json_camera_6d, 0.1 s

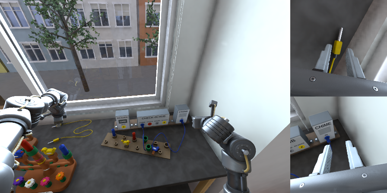R 286 115 606, 18 2 98, 98 -5 -18, 30. L -612 188 826, -44 64 63, -42 -77 49, 30. Base. Camera 660, 0 -82 -57
{"right": {"position": [0.286, 0.115, 0.606], "rotation": [-0.047, -0.999, 0.025, 0.982, -0.051, -0.184], "gripper": 0.030}, "left": {"position": [-0.612, 0.188, 0.826], "rotation": [-0.794, 0.051, -0.605, -0.419, -0.767, 0.486], "gripper": 0.030}, "base": [0.000, 0.000, 0.000]}

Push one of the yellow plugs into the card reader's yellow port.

{"right": {"position": [0.286, 0.115, 0.606], "rotation": [-0.047, -0.999, 0.024, 0.982, -0.051, -0.183], "gripper": 0.030}, "left": {"position": [-0.615, 0.198, 0.834], "rotation": [-0.794, 0.051, -0.605, -0.418, -0.769, 0.484], "gripper": 0.030}, "base": [0.000, 0.000, 0.000]}
